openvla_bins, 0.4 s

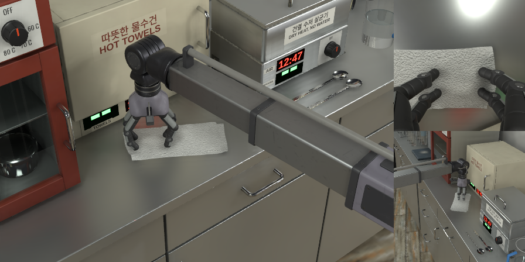R -112 20 1596, 0 76 65, -99 8 -9, 60, tips 18 -38 147, 18 38 147, -18 38 147, -18 -38 147. Camera 1908, -1 -76 -64

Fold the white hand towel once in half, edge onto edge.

113 146 107 127 84 89 125 128 128 128 128 128 127 128 128 128 128 128 128
